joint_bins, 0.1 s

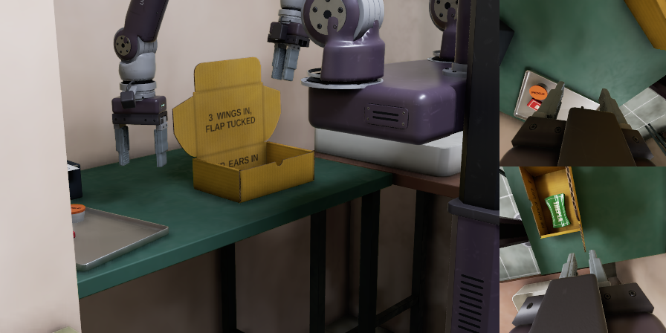R joints 5 42 0 92 19 48 -106, 520 -172 226, 1 24 -97, 100 -3 0, 26. L joints 14 48 8 97 0 27 -73, 471 288 112, -1 0 -100, -86 -51 1, 68. Torso joints 773. Base. Camera -617 1068 443, 69 -68 -26, -71 -71 -1

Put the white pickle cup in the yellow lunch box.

128 128 128 128 128 128 128 70 136 138 124 113 129 137 130 184 128 128 128 128
